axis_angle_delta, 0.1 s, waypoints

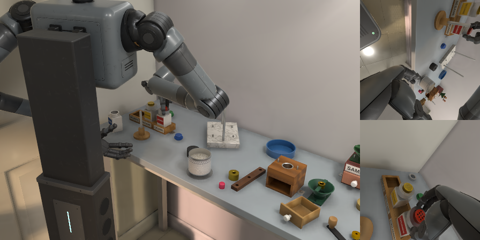R 460 -89 107, -1 0 -100, 96 29 -1, 44, tips 16 16 123, 26 77 124, 6 76 125, -13 40 65. L 99 -68 143, 20 -91 35, -35 27 90, 96, tips 17 13 122, 29 -106 123, 6 -107 125, -18 -107 121. Base. Camera -967 -680 818, 84 30 -45, 34 -94 0

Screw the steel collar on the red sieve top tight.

right position: 0.0 0.1 0.2; rotation: -0.01 -0.02 -1.00 31.7; gripper: 2.9; thumb: 0.1 0.7 -0.1; index: 0.0 -0.5 0.0; middle: 0.0 -0.3 -0.1; ring: 0.0 0.0 -0.3
left position: 0.1 0.1 0.0; rotation: -0.57 -0.53 -0.63 0.4
base: 0.0 0.0 0.0
